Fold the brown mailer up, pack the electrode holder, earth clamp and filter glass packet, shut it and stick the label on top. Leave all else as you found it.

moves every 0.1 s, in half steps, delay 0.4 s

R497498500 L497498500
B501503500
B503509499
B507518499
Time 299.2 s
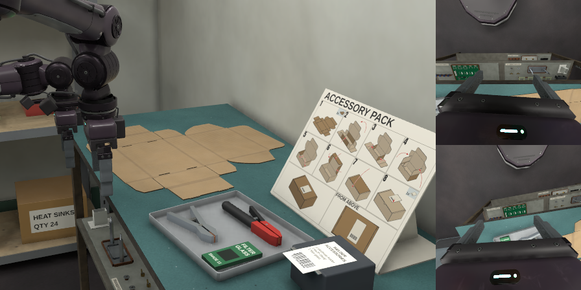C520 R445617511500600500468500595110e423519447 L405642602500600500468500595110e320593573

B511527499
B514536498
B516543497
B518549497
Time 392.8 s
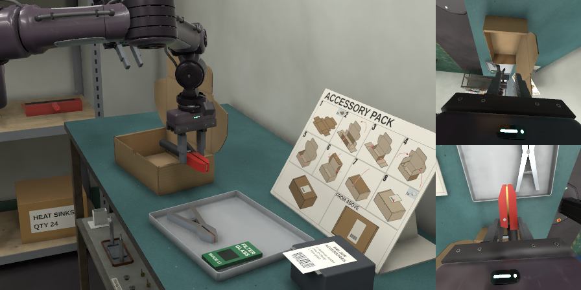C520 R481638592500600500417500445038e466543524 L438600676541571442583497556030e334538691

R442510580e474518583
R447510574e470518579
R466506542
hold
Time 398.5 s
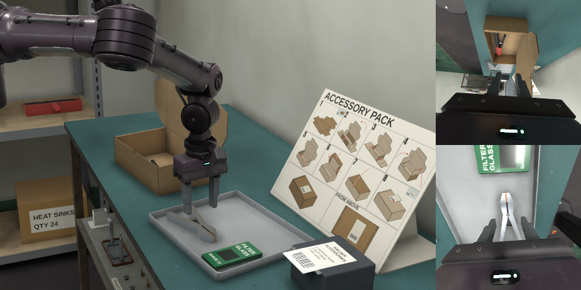C520 R490652551500600500416500446055e460546493 L438600676541571443583497556030e334538691

hold
hold
R500496500501500499460
R500498500500500500460
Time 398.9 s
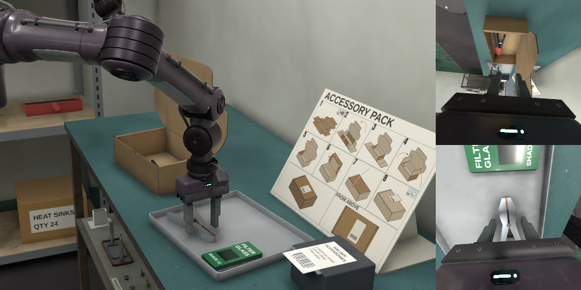C520 R491664550500600499416499446055e462551496 L438600676541571442583497556030e334538691

R499498499500500500460
hold
R499498499500500500461
hold
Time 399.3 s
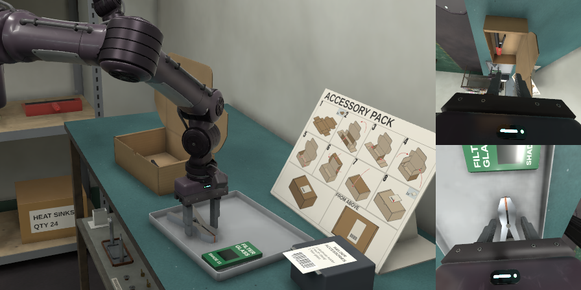C520 R490664550500600500416500446055e462551496 L438600676542571443583497556030e334538691

hold
hold
hold
hold
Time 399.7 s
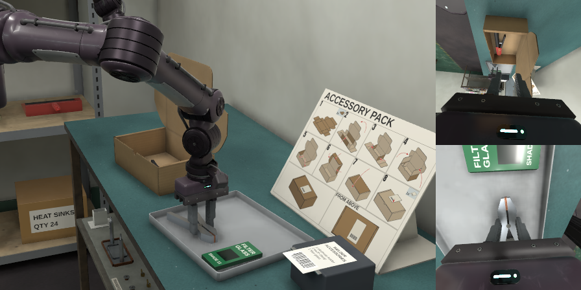C520 R490664550500600500416500446031e462551496 L438600676541571442583497556030e334538691

hold
hold
R497498500
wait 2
R497498500
hold
R499492501
R499460504
R499424510501500499500
R500414533504500496500e499466501
R500422558507498493500
R499432574505498491500
R494444582504500493500
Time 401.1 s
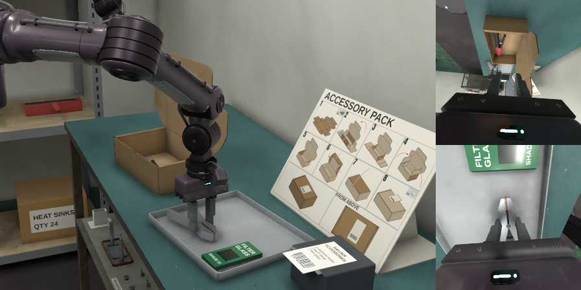C520 R490661551500600500416500445031e462550495 L438600676541571442583497556030e334538691

R484464590503500494500
R477480594
R472490594501498499500e515494589
R469494594e510494589
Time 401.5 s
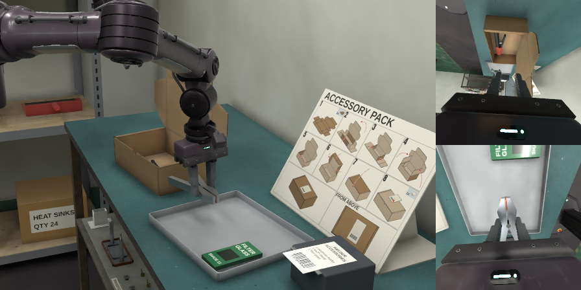C520 R491643562505600504417507445031e462544497 L438600676542571443583497556030e334538691

R469494594503500500500
R470494596
R469496594501500499500
R467498593
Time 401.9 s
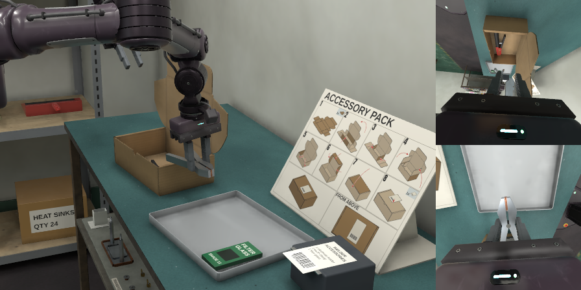C520 R487638583508600505417509445031e466541513 L438600676541571442583497556030e334538691

R465502590
R462502590e473508593
R459506588e465510596
R459506588e458518595
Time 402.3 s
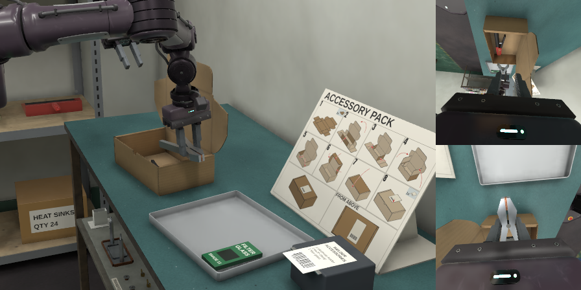C520 R481638605508600505417510445031e466542533 L438600676542570442583497556030e334538691

R460508589e450518591
R461506582
R476500549
R492498512
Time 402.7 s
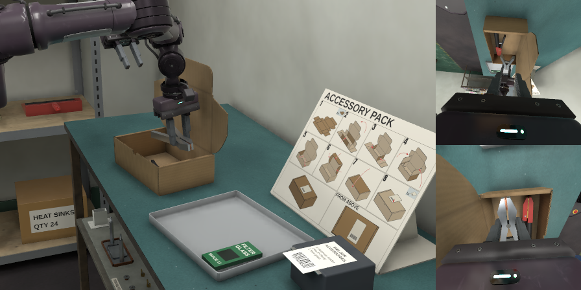C520 R473639626508600505417510445031e460544553 L438600676542570442583497556030e334538691

R501498493
hold
hold
hold
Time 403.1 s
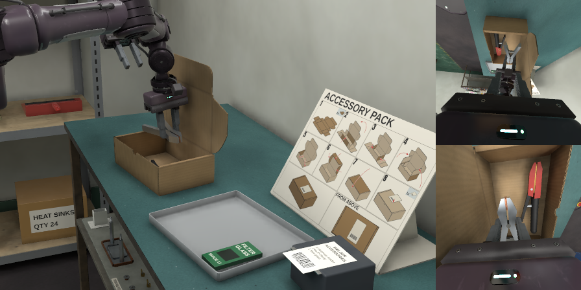C520 R465641644509599505417510445031e451547570 L438600677542570442583497556030e334538691

R497530497
R498564496
R498576496
R500572497
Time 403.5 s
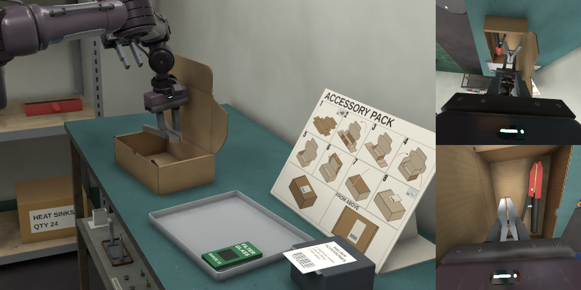C520 R466641643509599506417510445031e451547569 L438600676541571442583497556030e334538691

R500558494
R498540496501500499513
R498522496
R498510496
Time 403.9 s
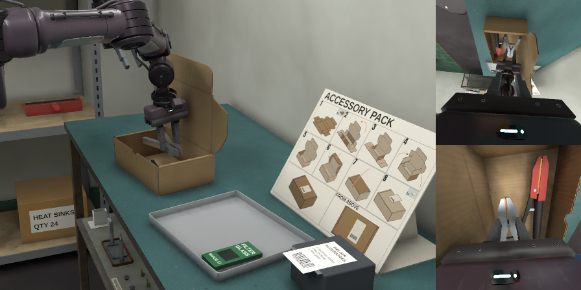C520 R465652644508599505417510445031e449555571 L438600676542570442583497556030e334538691

R498502496
hold
hold
hold
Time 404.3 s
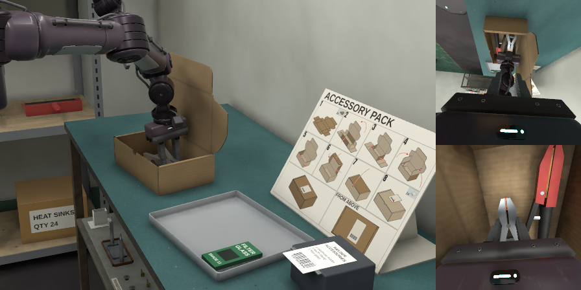C520 R465663644509599506417511445031e447561573 L438600676542570442583497556030e334538691

hold
hold
hold
hold
R500498494
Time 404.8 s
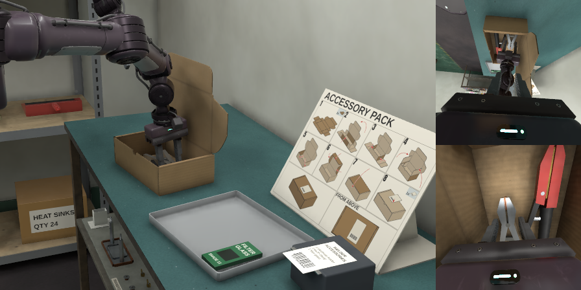C520 R465663644509599506417511445044e447562573 L438600676542570442583497556030e334538691

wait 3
R498454493
R497410489
R493398472e532436469
R490410452500502500533e537438452
R502432431500508503500
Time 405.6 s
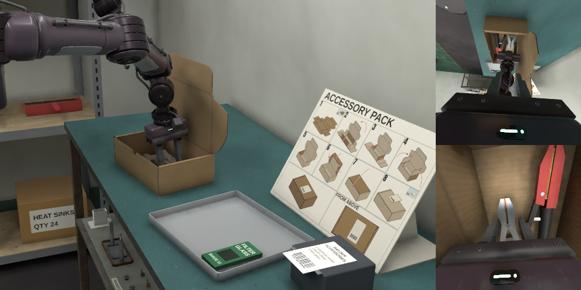C520 R466663643509599506417511445044e447561573 L438600676542570442583497556030e334538691

R519456413500516503500
R532476404500522503500
R539492403500524503500
R539498403500526503500e523496423
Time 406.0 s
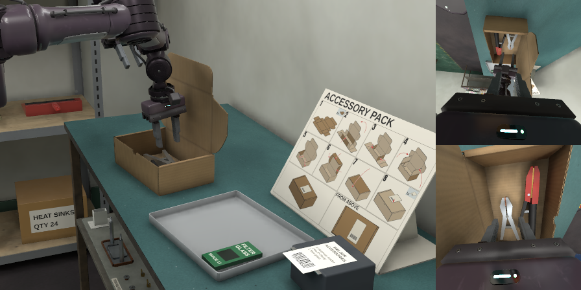C520 R464643638510599506417512445044e455548564 L438600676542570442583497556030e334537691

R539496403499526501500
R541494404499526501500
R539496403500526503500
R541498401500528503500
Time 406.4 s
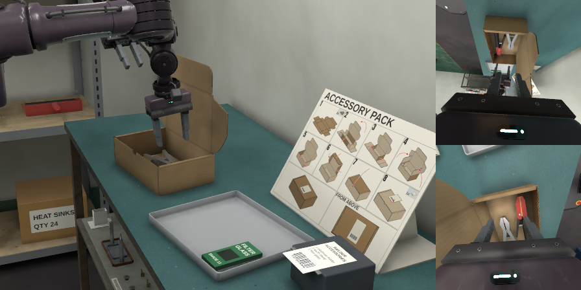C520 R471637618509599505410510459071e464545544 L438600676542570442583497556030e334537691

R542498403500532503500
R539498403500538503500e492498427
R535498401500546503500
R534498403500554503500
